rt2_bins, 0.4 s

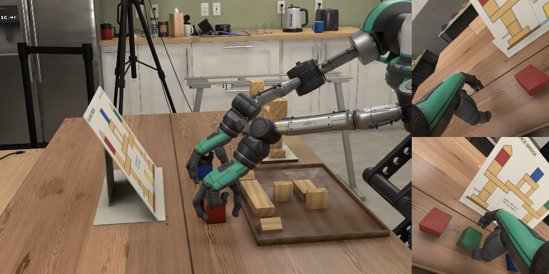R 638 -2 76, 0 1 -100, 100 -8 0, 56, tips 15 11 125, 24 82 126, 6 82 126, -10 40 66, -21 39 60. L 640 232 78, 0 0 -100, -100 -3 0, 56, tips 15 -11 125, 24 -82 125, 6 -83 126, -10 -40 66, -21 -39 59. Base. Camera 775 1336 580, -9 -96 -28, -99 10 -2

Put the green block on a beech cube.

0 128 132 105 128 128 128 115 128 130 128 128 126 128 128 125 128 128 128 128 128 128 128 128 128 128 128 128 128 105 128 128 128 128 128 128 128 128 128 128 128 128 128 128 128 128 128 128
